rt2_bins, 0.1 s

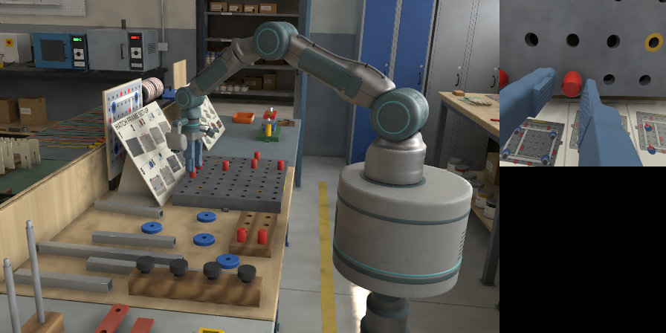R 723 -80 78, 0 1 -100, -4 100 1, 31. Base. Camera -126 1266 598, 40 -86 -31, -90 -43 2

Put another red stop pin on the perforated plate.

0 120 134 134 128 128 128 166 128 128 128
